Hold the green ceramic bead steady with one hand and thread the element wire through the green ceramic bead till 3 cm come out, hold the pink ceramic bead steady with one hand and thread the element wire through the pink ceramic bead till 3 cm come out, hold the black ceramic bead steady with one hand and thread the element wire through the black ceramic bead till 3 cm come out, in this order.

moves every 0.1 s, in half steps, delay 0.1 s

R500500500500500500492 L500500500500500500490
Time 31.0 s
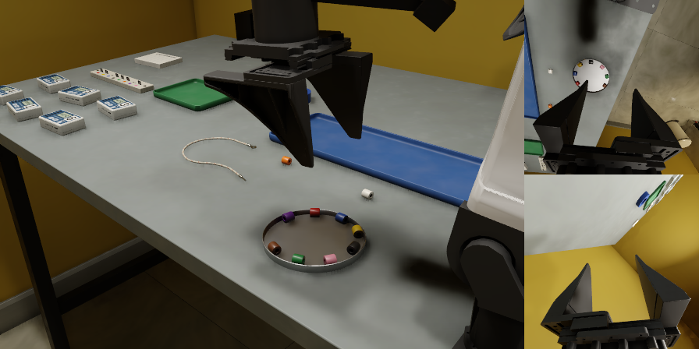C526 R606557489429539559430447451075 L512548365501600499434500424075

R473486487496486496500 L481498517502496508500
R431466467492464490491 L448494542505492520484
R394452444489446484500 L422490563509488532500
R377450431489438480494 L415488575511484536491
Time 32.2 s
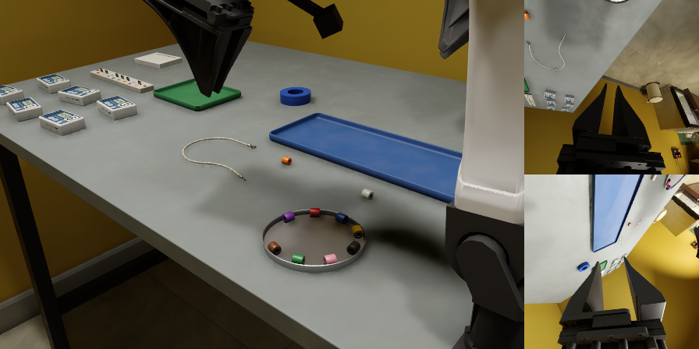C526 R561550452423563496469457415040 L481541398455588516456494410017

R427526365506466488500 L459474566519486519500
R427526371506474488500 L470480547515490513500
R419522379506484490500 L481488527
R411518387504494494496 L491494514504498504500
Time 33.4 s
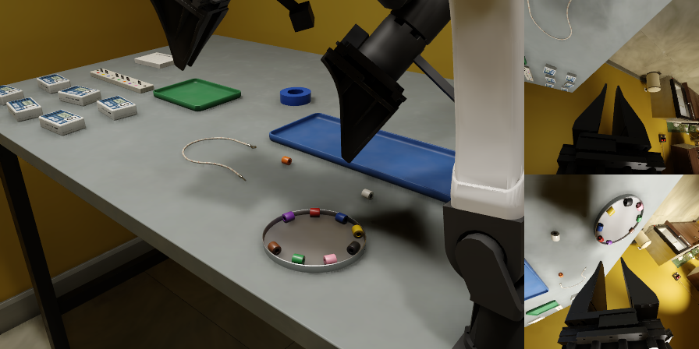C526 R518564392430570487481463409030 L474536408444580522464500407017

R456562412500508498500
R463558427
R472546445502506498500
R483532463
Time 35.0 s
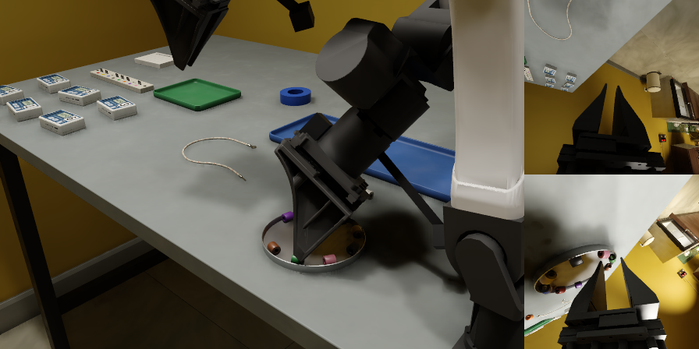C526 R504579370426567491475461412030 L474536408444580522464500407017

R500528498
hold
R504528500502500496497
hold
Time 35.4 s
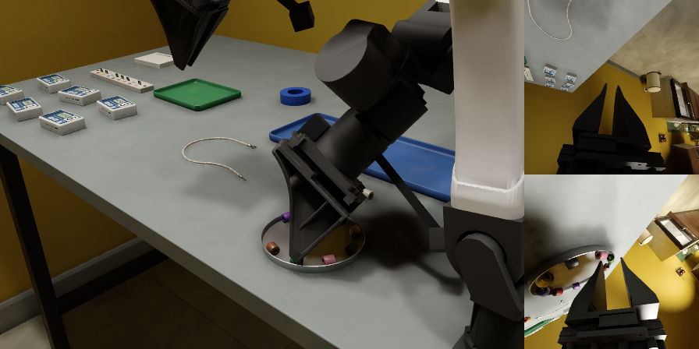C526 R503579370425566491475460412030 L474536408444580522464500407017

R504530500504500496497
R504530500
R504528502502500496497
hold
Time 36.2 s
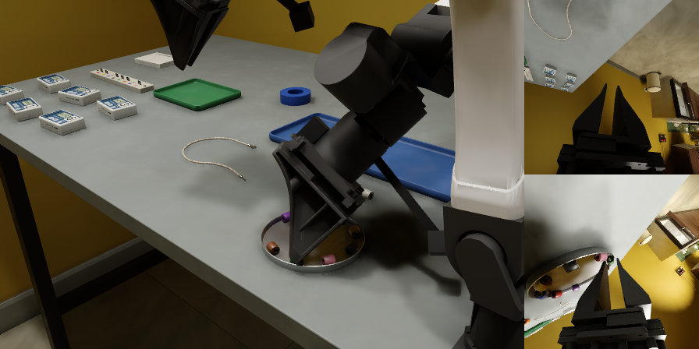C526 R503579369425566491475459412015 L474536408444580522464500407017

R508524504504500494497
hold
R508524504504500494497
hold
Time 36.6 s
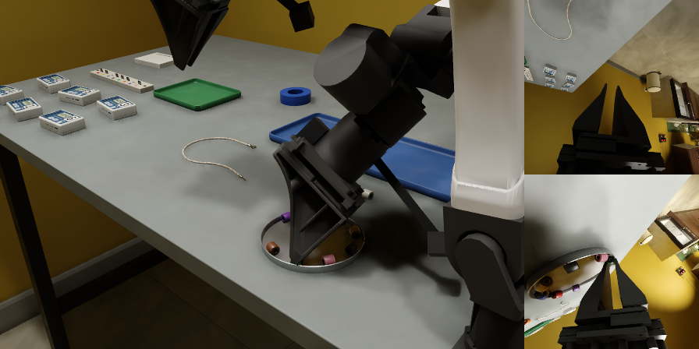C526 R502580370425566491475459412011 L474536408444580522464500407017

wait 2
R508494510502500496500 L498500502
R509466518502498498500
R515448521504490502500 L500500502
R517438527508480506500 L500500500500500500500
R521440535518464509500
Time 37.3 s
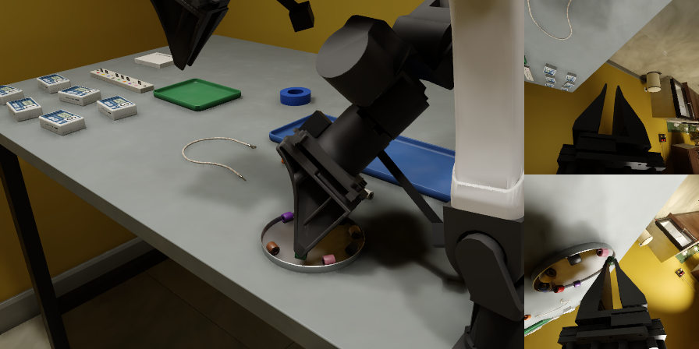C526 R504577371426566490477461411011 L474536409444580522464500407017

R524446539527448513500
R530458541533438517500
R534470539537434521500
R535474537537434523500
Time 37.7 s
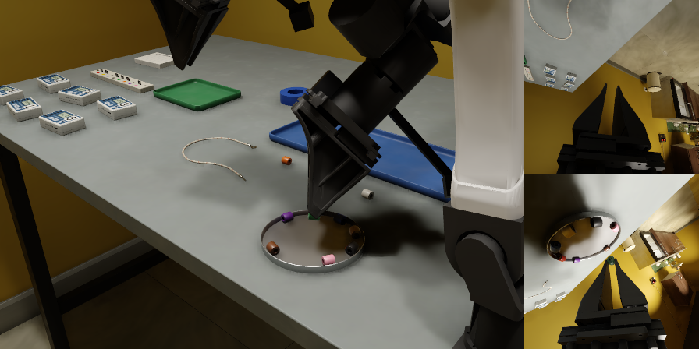C526 R508568378426564479504473404011 L474536408444580522464500407017

R535474535537436527500
R535472537537436529500
R535470537537438533500 L500504506
R529474533535440535500 L505522530498500494500
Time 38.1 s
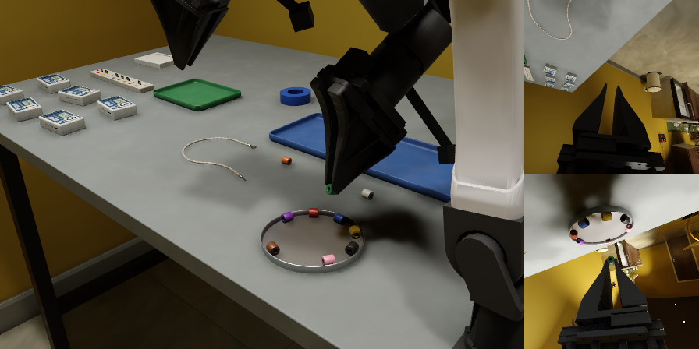C526 R514565384428559464543498410011 L474536408444580522464500407017

R519480527533440537500 L508544558497502486500
R501496516536442539500 L513560578495502482500
R482512505536442541500 L517566581493500482500
R464512493534444545500 L523568581493500484500
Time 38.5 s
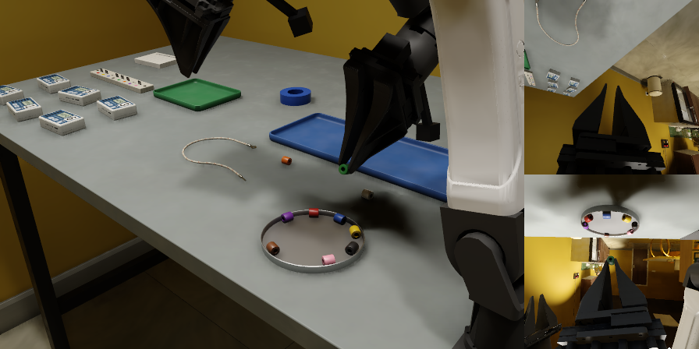C526 R517562388431554451569528433011 L475542416449583521463501407017

R447508484532444549500 L525570579493500484500
R441512480530446551500 L525576569493500484500
R441518480530448551500 L522578559491500486500
R445520480530452553500 L518584545492500490500
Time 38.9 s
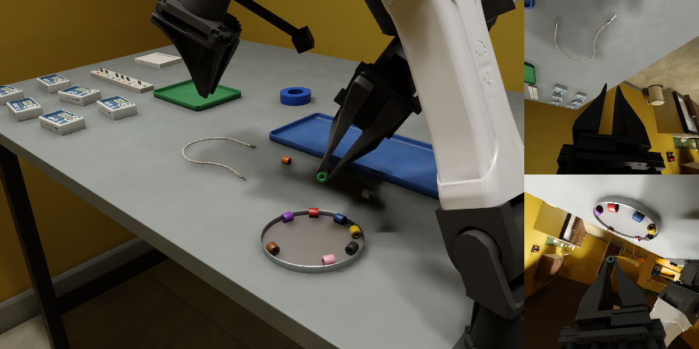C526 R510564386436546438574558467011 L478554430456588519463502407017

R447518480530452555500 L509586534
R451514478530454559500 L499578524498500496500
R455510478528456559500 L492570512
R461508480524460557500 L496554508
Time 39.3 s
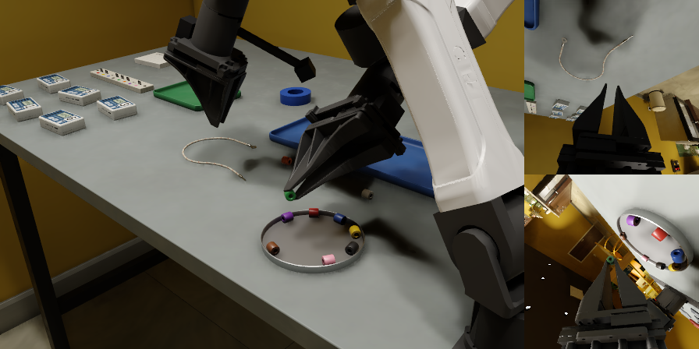C526 R501567383442538428556583499011 L479567436460590516464500407017

R469508483520464551500 L498538504
R478508489516474539500 L500524500
R486508493511482526500
hold
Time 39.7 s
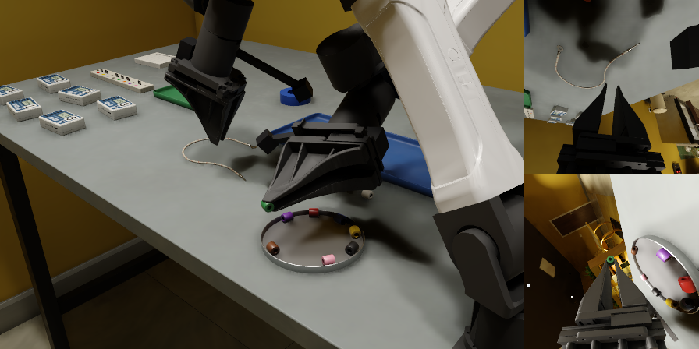C526 R496568380448531421526594520011 L479574437460590516464500407017

R496500498502496508500
hold
hold
R498506502
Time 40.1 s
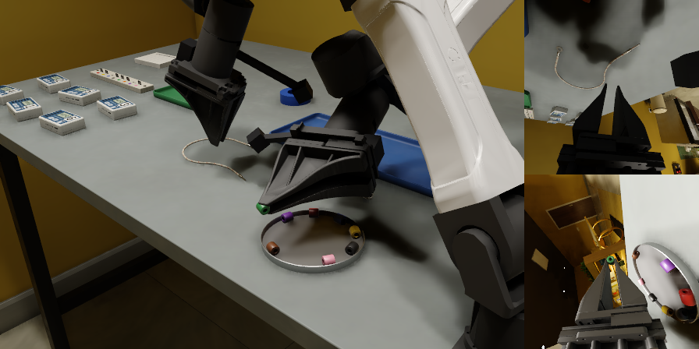C526 R495568379449530420519595523011 L479574437460590516464500407017

hold
L498510500
L486514511502496500500
L473520523504492502500
L465522533508490504500
L465524533508490504500
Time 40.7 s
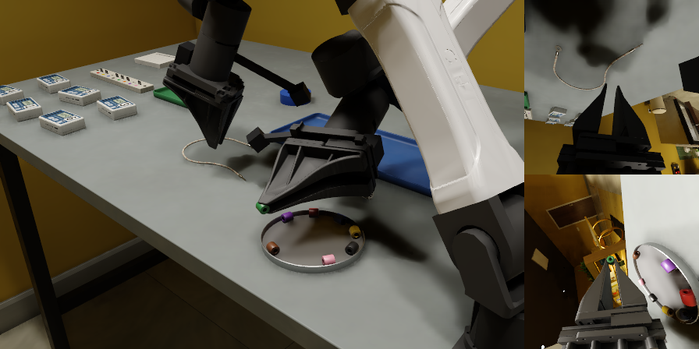C526 R495568379449530420520595523011 L477576439460590515465501406017

L477528523504494502500
L488532508
L494530500
L496526498
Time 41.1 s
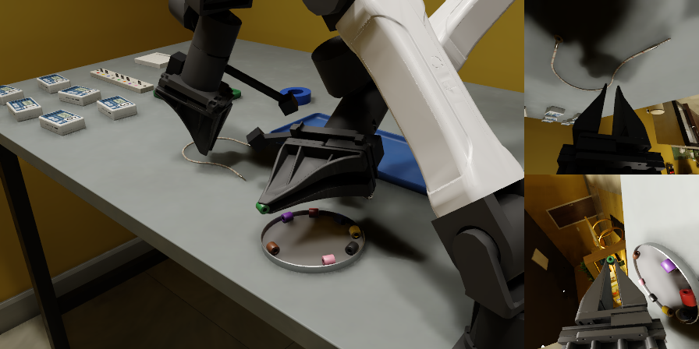C526 R495568379449530420520595523011 L473580443458589517468503405017

L498522496
L498520494
L498522496
L498522496
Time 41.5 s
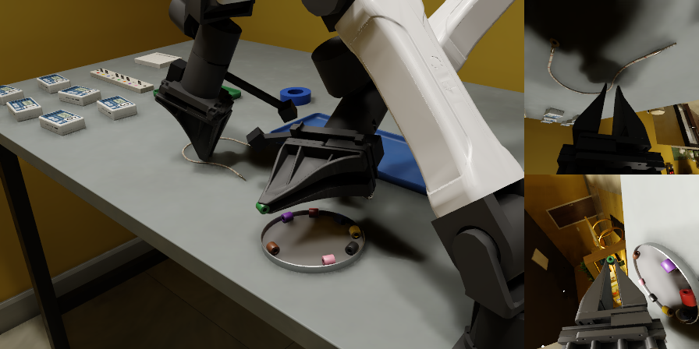C526 R495568379449530420520595523011 L473582443458589517469504405017

hold
L498510498498500500500
L498510498498500500483
hold
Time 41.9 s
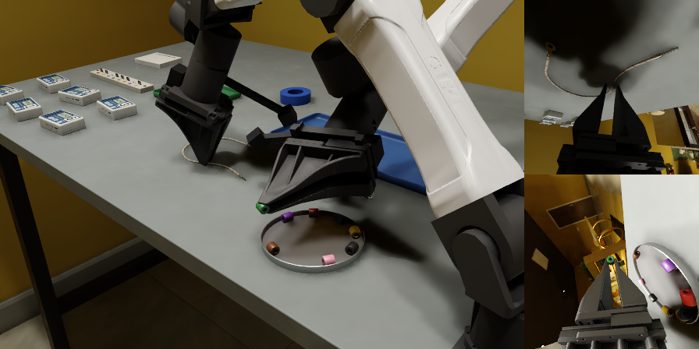C526 R495568379449530420520595523011 L473584443458589517468503405017

hold
hold
hold
hold
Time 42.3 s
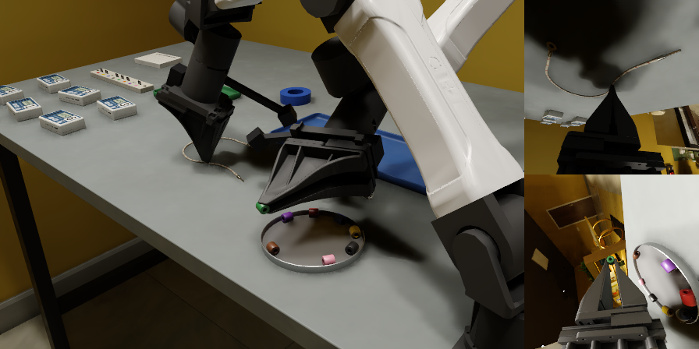C526 R495568379449530420520595523011 L473584443458589517468504405000

R500514512498500500500 L498488490500502498500
R501522522496502500500 L497468484500504496500
R503526528496502502500 L499460474500504494500
R503524528496502502500 L499458468500506494500
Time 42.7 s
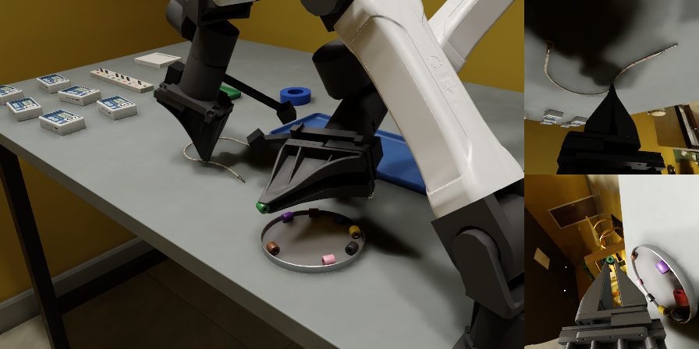C526 R495569381448529419519596522011 L473582441460590518467504406000

R501520524496502502500 L496458462502510490500
R499516520496502502500 L496462456503516486500
R499514518496502502500 L498474446503520480500
R497510518496502504500 L502482438503524476500
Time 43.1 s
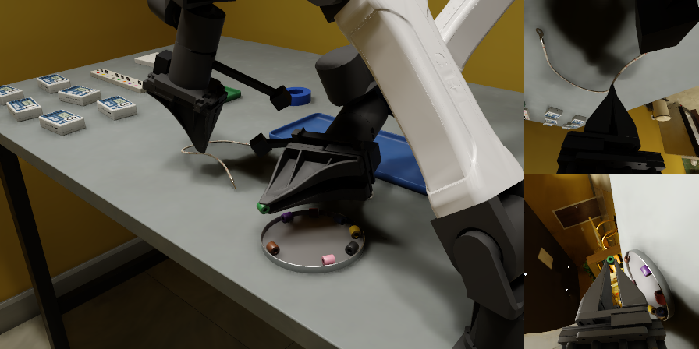C526 R495572385446526420517597519011 L472576435467592521461507408000

R493506518 L508488438503524476500
R487500517498500504500 L514488443503520478500
R485500517496500504500 L520486457502514488500
R482498513496502506500 L525484473502506496500
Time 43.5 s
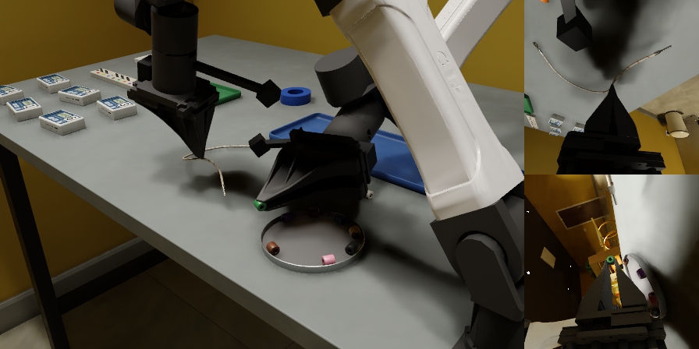C526 R494572388445523420516597518011 L473574425483595525451514414000

R484498511 L521486481
R484496509 L514490487502500502500
R486494509 L508494494
R490496506498500502500
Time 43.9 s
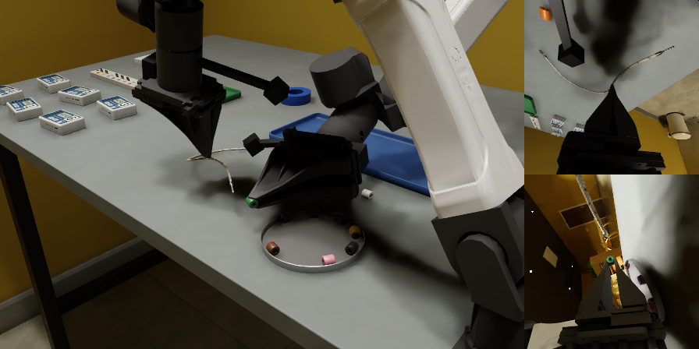C526 R491572389444521420514598517011 L476572422484595525450514415000

R494500504
hold
hold
hold
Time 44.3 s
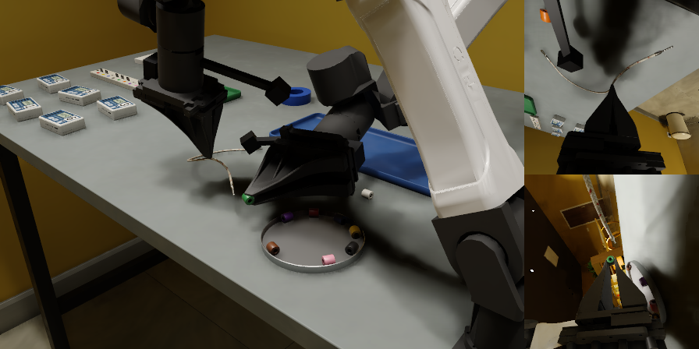C526 R491571390444521420513598516011 L477573421484595525450514415000

hold
hold
hold
hold
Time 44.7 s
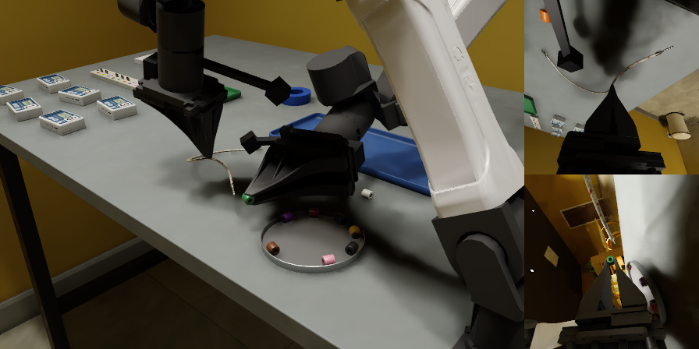C526 R491571390444521420513598516011 L477573421484595525450514415000

hold
hold
hold
hold
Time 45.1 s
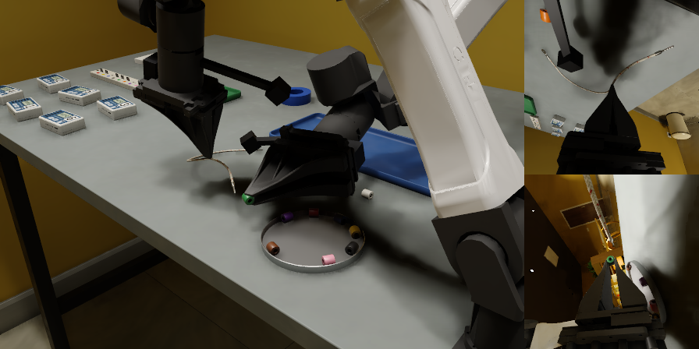C526 R491571390444521420513598516011 L477573421484595525450514415000

hold
hold
hold
hold
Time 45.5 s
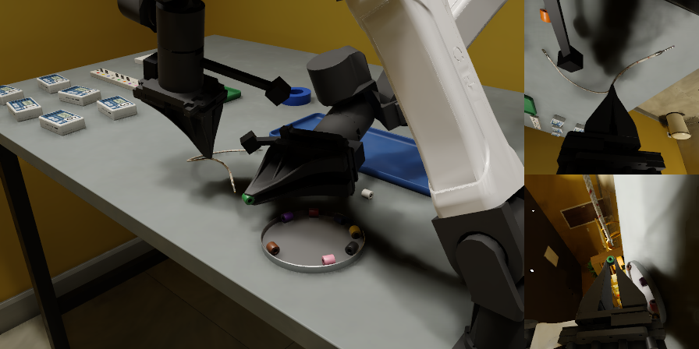C526 R491571390444521420513598516011 L477573421484595525450514415000

hold
hold
hold
hold
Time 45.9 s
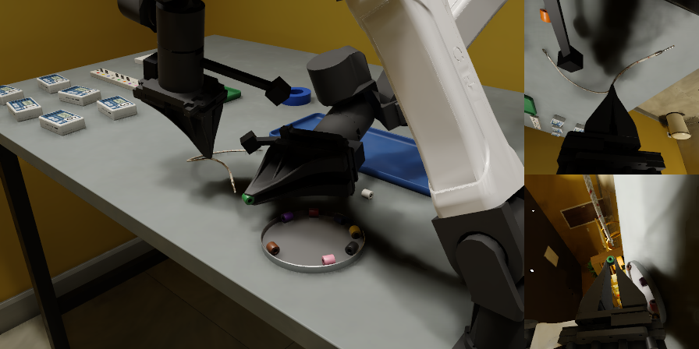C526 R491571390444521420513598516011 L477573421484595525450514415000

hold
hold
hold
hold
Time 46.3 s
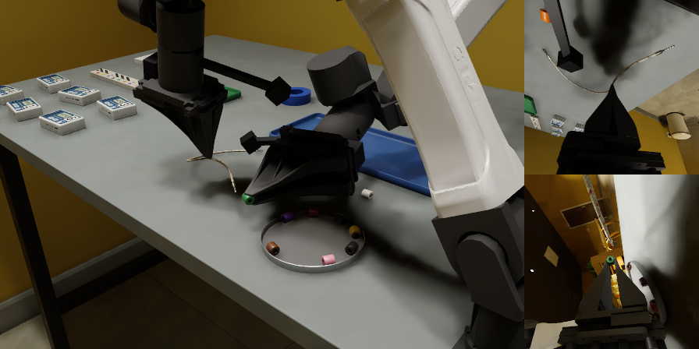C526 R491571390444521420513598516011 L477573421484595525450514415000

hold
hold
hold
hold
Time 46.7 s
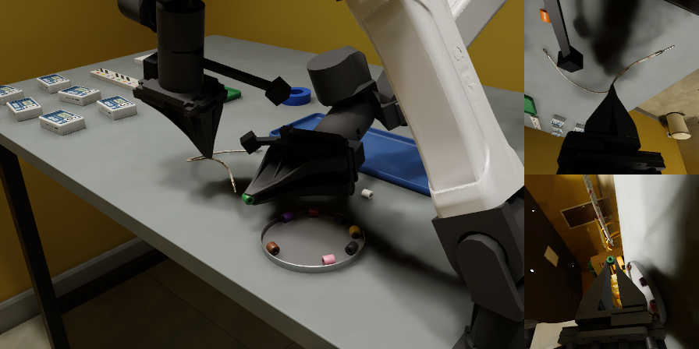C526 R491571390444521420513598516011 L477573421484595525450514415000

hold
hold
hold
hold
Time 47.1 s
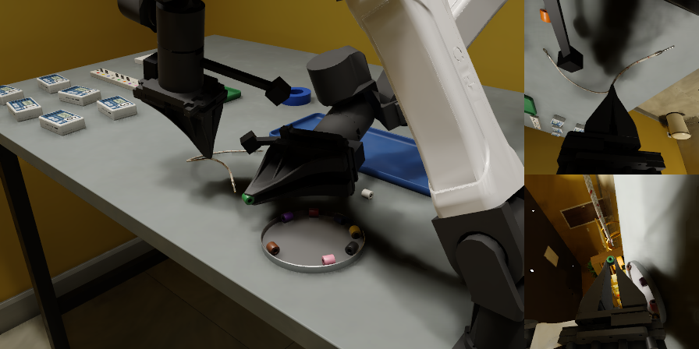C526 R491571390444521420513598516011 L477573421484595525450514415000

hold
hold
hold
hold
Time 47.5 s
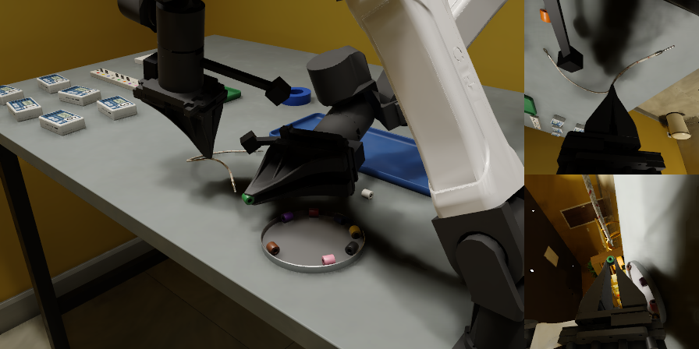C526 R491571390444521420513598516011 L477573421484595525450514415000

hold
hold
hold
hold
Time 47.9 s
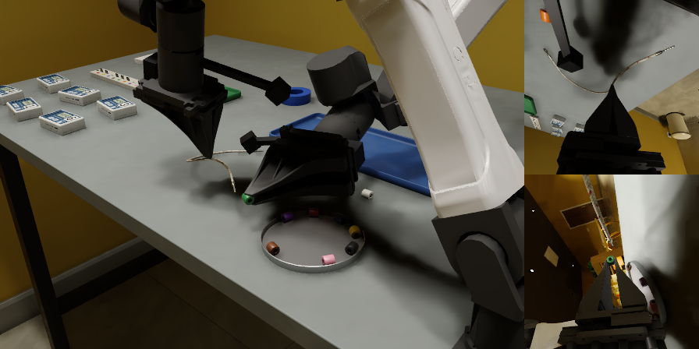C526 R491571390444521420513598516011 L477573421484595525450514415000

hold
hold
hold
hold
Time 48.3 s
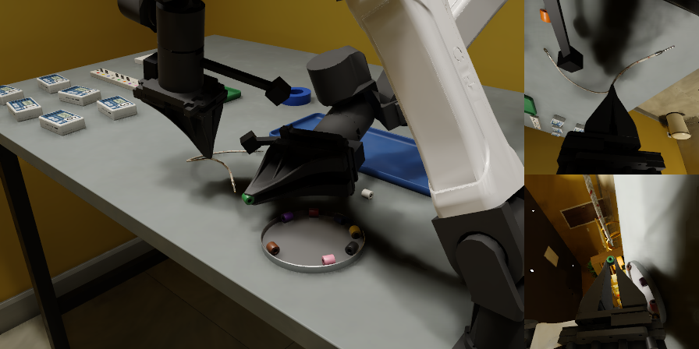C526 R491571390444521420513598516011 L477573421484595525450514415000

hold
hold
hold
hold
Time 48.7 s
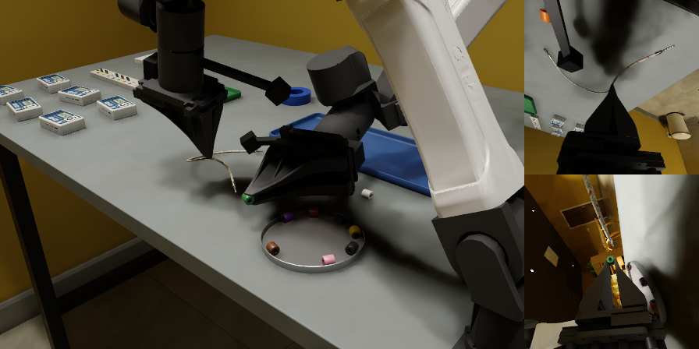C526 R491571390444521420513598516011 L477573421484595525450514415000

hold
hold
hold
hold
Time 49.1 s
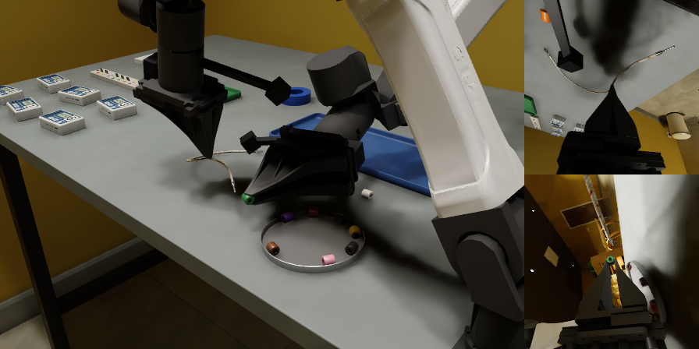C526 R491571390444521420513598516011 L477573421484595525450514415000

hold
hold
hold
hold
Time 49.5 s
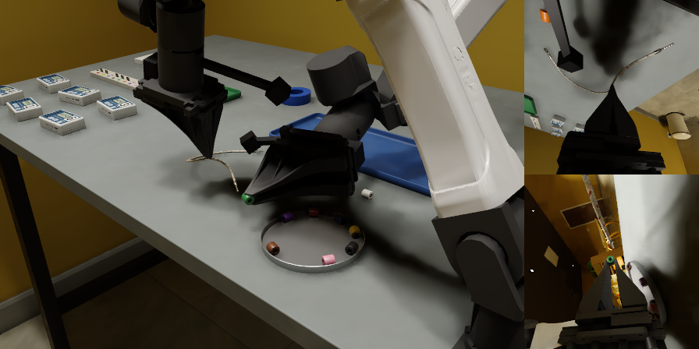C526 R491571390444521420513598516011 L477573421484595525450514415000

hold
hold
hold
hold
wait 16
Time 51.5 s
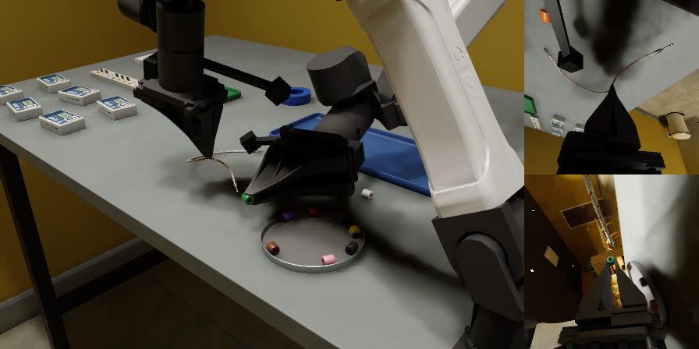C526 R491571390444521420513598516011 L477573421484595525450514415000

hold
hold
hold
hold
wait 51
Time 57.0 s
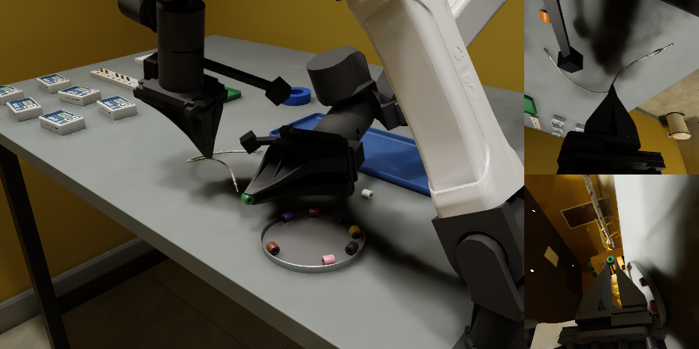C526 R490571390444521420513598516011 L477573421484595525450514415000

hold
hold
hold
hold
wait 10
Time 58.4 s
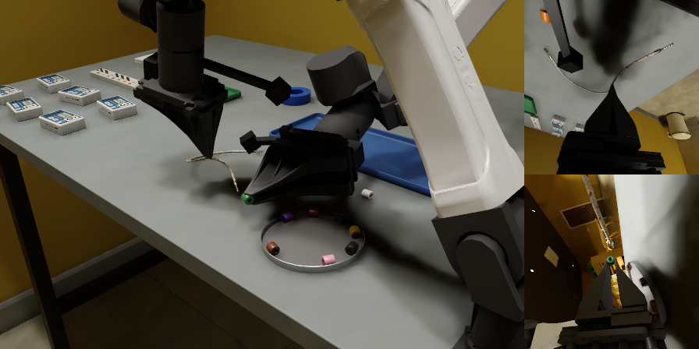C526 R490571390444521420513598516011 L477573421484595525450514415000

hold
hold
hold
R496496500498504498500 L502500500496502498500
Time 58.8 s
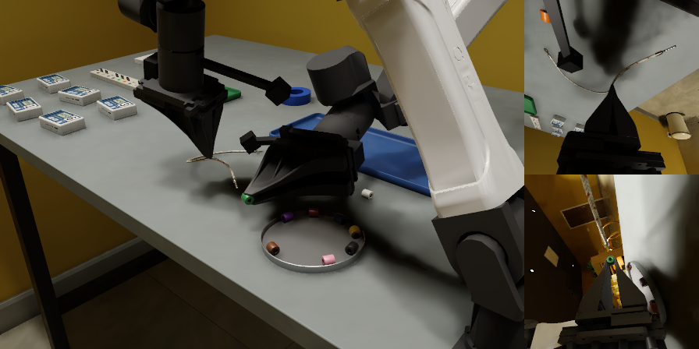C526 R490571390444521420513598516011 L477573421484595525450514415000

R494488498496508494500 L502504500490504496500
R492486504496510492500 L500504500486504497500
R492484504494510492500 L500504500484502497500
R494480502494510492500 L500504500484502495500
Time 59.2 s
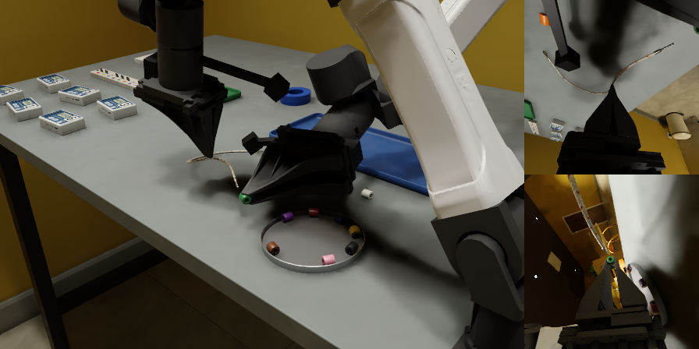C526 R490571390442522422518597514011 L477573421486597521449510415000

R494480500494510494500 L500504498484504495500
R492478500496508494500 L500504500486504495500
R492482502496508494500 L502504498486504497500
R492482502496508494500 L502502500486502497500
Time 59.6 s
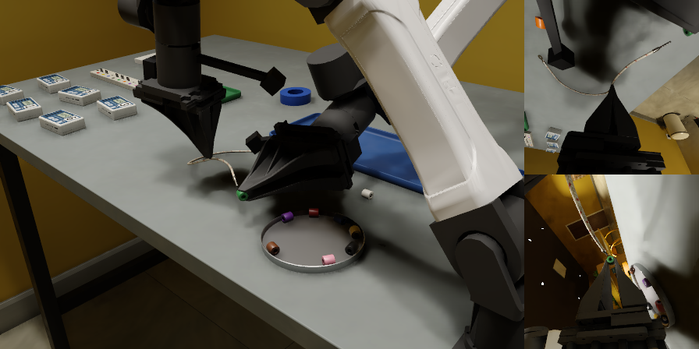C526 R489570391438523425523597510011 L477573421489599512448504415000

R492484502494508494500 L500502500488502496500
R494484502496508496500 L500502500490502496500
R496484500
R498484498498502500500
